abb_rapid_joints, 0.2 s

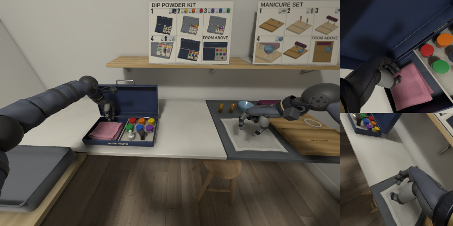R joints 73 86 -58 116 95 -67 2, 466 -354 153, 0 0 -100, 88 48 0, 30, tips 15 24 124, 24 69 126, 7 69 126, -10 40 66, -21 39 59. L joints 95 34 -98 52 93 -72 13, 687 297 71, -34 3 -94, -94 10 34, 12, tips 16 -37 123, 21 -65 125, 4 -64 125, -13 -63 121, -28 -65 109. Torso joints 570. Base. Head -4 36. Camera 137 -6 497, 80 -6 -59, -7 -100 0
T_ROB_R: MoveAbsJ [73.3,85.6,-58.0,115.8,94.6,-67.4,1.9], vmax, fine, tool0;
T_ROB_R: g_MoveTo 29.8;
T_ROB_R: Set_thumb [14.9,24.5,124.4];
T_ROB_R: Set_index [23.5,69.2,125.5];
T_ROB_R: Set_middle [6.5,69.4,125.8];
T_ROB_R: Set_ring [-9.8,40.2,66.2];
T_ROB_R: Set_little [-21.1,39.5,59.5];
T_ROB_L: MoveAbsJ [95.1,33.5,-97.5,51.7,92.6,-72.1,12.5], vmax, fine, tool0;
T_ROB_L: g_MoveTo 12.2;
T_ROB_L: Set_thumb [15.5,-37.0,122.7];
T_ROB_L: Set_index [20.9,-64.5,124.8];
T_ROB_L: Set_middle [3.9,-64.0,124.7];
T_ROB_L: Set_ring [-12.8,-63.4,121.3];
T_ROB_L: Set_little [-27.8,-65.5,109.3];
Set_torso [570.2];
Set_base [0.0,0.0,0.0];
Set_head [-4.0,36.3];

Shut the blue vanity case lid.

T_ROB_R: MoveAbsJ [73.4,85.7,-57.9,116.0,94.6,-67.4,2.0], vmax, fine, tool0;
T_ROB_R: g_MoveTo 30.0;
T_ROB_R: Set_thumb [15.0,24.4,124.3];
T_ROB_R: Set_index [23.5,69.3,125.5];
T_ROB_R: Set_middle [6.5,70.2,125.7];
T_ROB_R: Set_ring [-9.8,40.2,65.7];
T_ROB_R: Set_little [-20.8,39.5,59.5];
T_ROB_L: MoveAbsJ [98.6,35.4,-98.0,55.7,92.5,-72.3,14.7], vmax, fine, tool0;
T_ROB_L: g_MoveTo 22.1;
T_ROB_L: Set_thumb [14.7,-28.1,124.8];
T_ROB_L: Set_index [20.8,-65.5,125.8];
T_ROB_L: Set_middle [3.9,-65.3,125.8];
T_ROB_L: Set_ring [-12.8,-66.0,121.3];
T_ROB_L: Set_little [-27.7,-67.6,109.3];
